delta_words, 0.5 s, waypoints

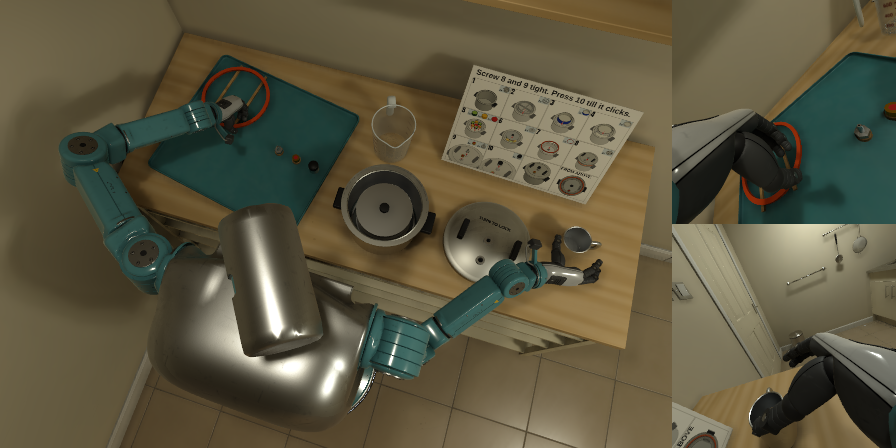R 529 1239 312, 55 45 71, 79 0 -61, 92, tips 15 -7 124, 21 101 125, 4 100 125. L -341 1292 715, 0 100 0, -42 0 -91, 30, tips 15 -24 124, 21 -69 125, 4 -69 125. Base. Camera 1395, -5 95 30, 100 5 0

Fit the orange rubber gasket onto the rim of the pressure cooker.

R right 0 tipaway 0 open 1t500499500i500500500m500500500 L left 70 down 20 away 47 ccw 7 close 1t500500500i501499500m500500500 B500500500
